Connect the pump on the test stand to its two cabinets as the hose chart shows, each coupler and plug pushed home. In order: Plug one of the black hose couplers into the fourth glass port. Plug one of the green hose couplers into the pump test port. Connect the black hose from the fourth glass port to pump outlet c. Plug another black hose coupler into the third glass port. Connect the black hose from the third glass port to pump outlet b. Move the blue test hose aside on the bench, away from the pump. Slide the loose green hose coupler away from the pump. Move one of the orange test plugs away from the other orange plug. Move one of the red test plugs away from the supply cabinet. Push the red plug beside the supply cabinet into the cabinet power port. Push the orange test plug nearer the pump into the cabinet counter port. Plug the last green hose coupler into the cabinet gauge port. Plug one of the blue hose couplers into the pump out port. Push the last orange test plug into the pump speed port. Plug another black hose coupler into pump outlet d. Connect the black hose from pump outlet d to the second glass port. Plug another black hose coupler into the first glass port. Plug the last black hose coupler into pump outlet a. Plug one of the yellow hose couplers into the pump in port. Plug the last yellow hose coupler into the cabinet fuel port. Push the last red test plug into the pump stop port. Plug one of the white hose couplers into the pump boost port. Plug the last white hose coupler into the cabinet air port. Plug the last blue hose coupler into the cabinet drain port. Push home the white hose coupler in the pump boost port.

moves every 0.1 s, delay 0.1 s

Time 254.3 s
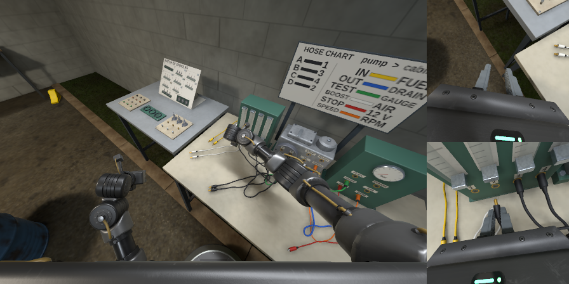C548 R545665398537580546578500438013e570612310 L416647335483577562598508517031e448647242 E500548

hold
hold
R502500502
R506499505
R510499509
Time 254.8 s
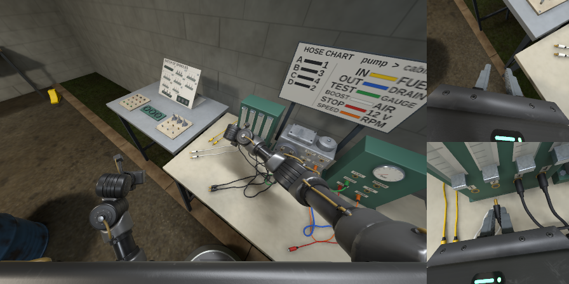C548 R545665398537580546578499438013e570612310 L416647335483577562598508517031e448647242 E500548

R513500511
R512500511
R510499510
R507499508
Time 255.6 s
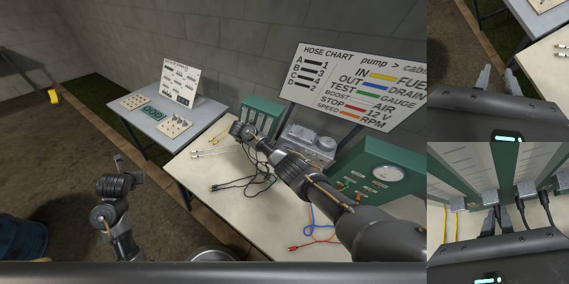C548 R552665404537581546578500438013e571609313 L416647335483577562598508517031e448647243 E500548

R502500503
R502500504
R503500505502500499500
R505500507
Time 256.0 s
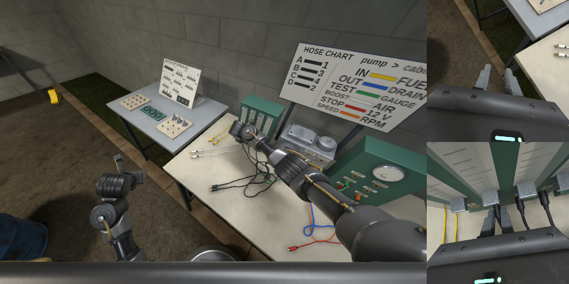C548 R552665404537581546578500438013e570608313 L416647335483577562598508517031e448647242 E500548

R508500511503500499500
R511500515503501499500
R511500514
hold
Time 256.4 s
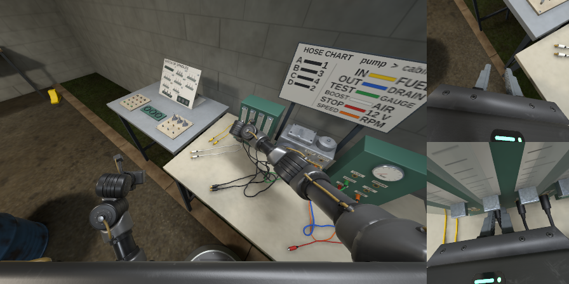C548 R554665406538580547578499438013e570607315 L416647335483576562598508517031e449647243 E500548

hold
hold
hold
R504500506502500500500
R501500502500500500500
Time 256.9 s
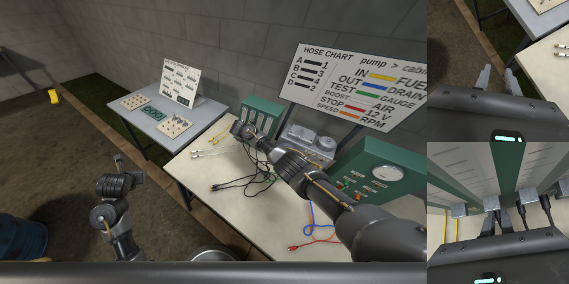C548 R554665406538580547578499438013e570607315 L416647335483576562598508517031e449647243 E500548

R499500500500500500500
R499500498
R499500498
R498500498 L499500499
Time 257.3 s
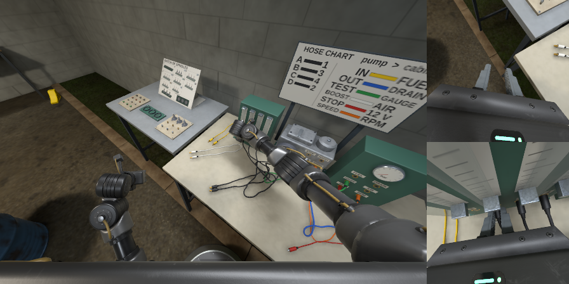C548 R553664405537580547578500438013e570608313 L416647335483577562598508517031e448647242 E500548

hold
hold
hold
R498500499499500501512
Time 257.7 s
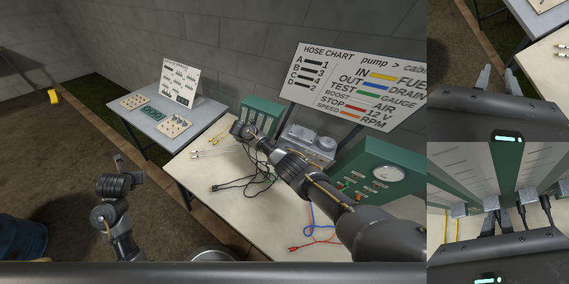C548 R553665405538580547578500438013e570608313 L416647335483577562598508517031e448647242 E500548

R498499499
R496493496
R492485491
R489475485500501500500
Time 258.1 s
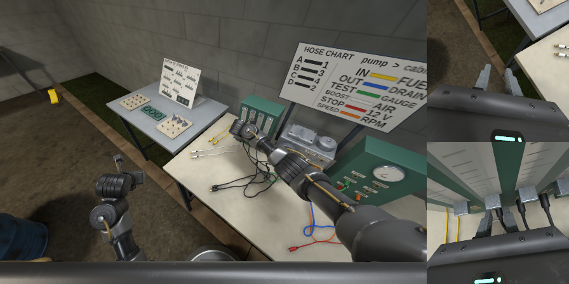C548 R552663404537581546578500438025e571608313 L416648335483577562598508517031e448647242 E500548

R487469481
R488471482
R490478486
R494488492
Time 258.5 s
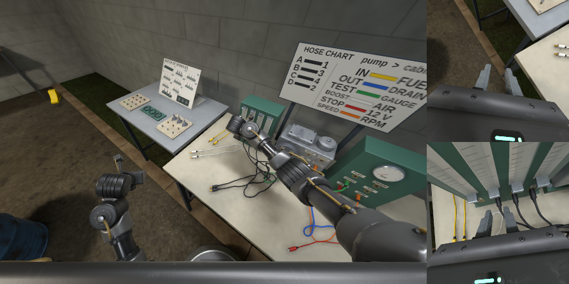C548 R547651398537580547578500438025e572612311 L416647335483577562598508517031e448647242 E500548

hold
hold
hold
hold
